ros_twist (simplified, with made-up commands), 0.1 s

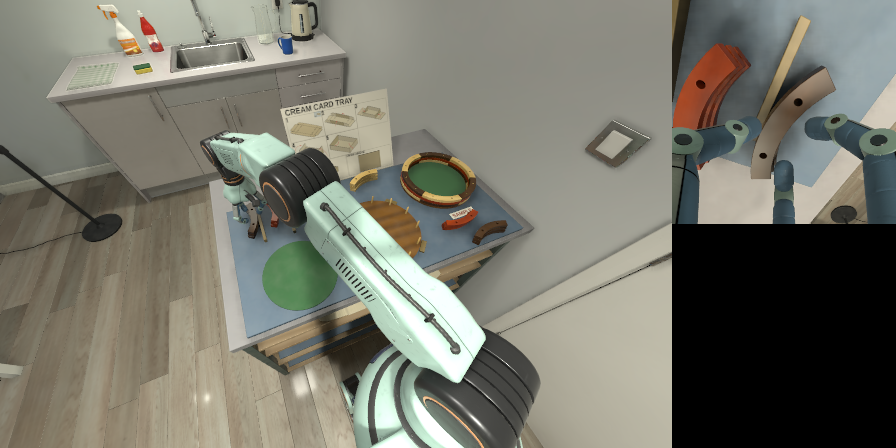R 627 257 69, -1 0 -100, 10 100 0, 42, tips 0 -30 145, 25 14 145, -25 14 145. Base. Head -22 53. Camera 38 182 696, 56 -23 -80, -37 -93 0

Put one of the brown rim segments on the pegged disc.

twist: {linear: {x: -0.004, y: 0.002, z: -0.055}, angular: {x: 0.00, y: 0.00, z: 0.00}}
gripper: {position: 0.038}
thumb: {thumb_x: 0.000, thumb_y: -0.099, thumb_z: 0.044}
index: {index_x: 0.136, index_y: 0.083, index_z: 0.051}
middle: {middle_x: -0.136, middle_y: 0.083, middle_z: 0.051}
cmd_vel: {linear: {x: 0.000, y: 0.000}, angular: {z: 0.00}}
head: {pan: 0.00, tilt: 0.00}
